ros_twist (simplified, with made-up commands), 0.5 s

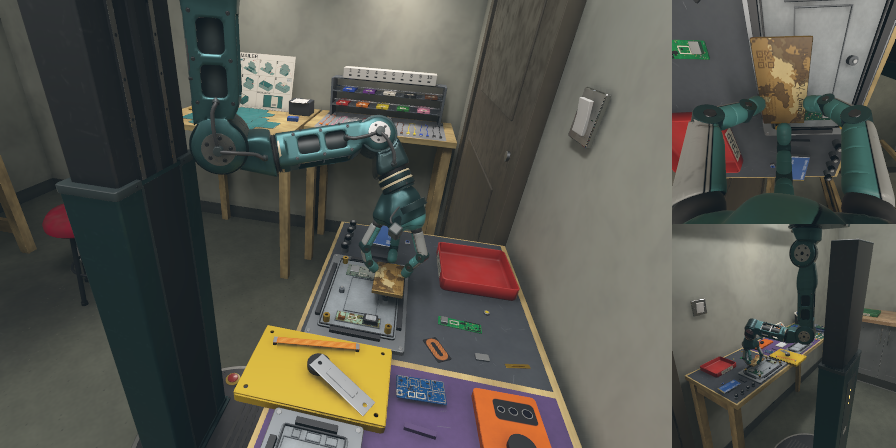R 369 49 901, 0 0 -100, -85 52 0, 40, tips 0 -34 152, 30 17 152, -14 8 147. Base. Camera 360 -562 1305, -15 87 -48, 98 20 6

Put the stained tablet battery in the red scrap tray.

twist: {linear: {x: 0.202, y: 0.111, z: 0.000}, angular: {x: 0.00, y: 0.00, z: 0.02}}
gripper: {position: 0.025}
thumb: {thumb_x: 0.000, thumb_y: -0.003, thumb_z: 0.001}
index: {index_x: 0.005, index_y: 0.002, index_z: 0.002}
middle: {middle_x: -0.003, middle_y: 0.002, middle_z: 0.001}
cmd_vel: {linear: {x: 0.000, y: 0.000}, angular: {z: 0.000}}
